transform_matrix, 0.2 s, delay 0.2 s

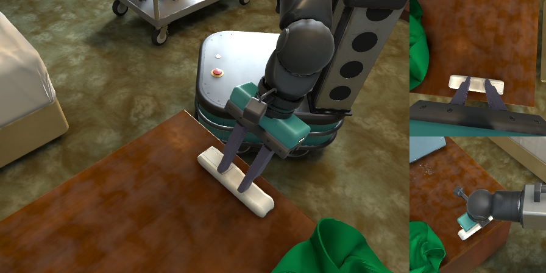R 175 675 37, 26 17 -95, 71 -70 7, 42. Camera 231 1012 561, 1 -63 -78, -100 -5 3
matrix: 0.653 0.713 0.257 0.175 0.695 -0.698 0.171 0.675 0.301 0.067 -0.951 0.037; gripper: 0.042

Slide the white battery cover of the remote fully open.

matrix: 0.655 0.714 0.247 0.177 0.692 -0.698 0.181 0.673 0.302 0.053 -0.952 0.035; gripper: 0.047
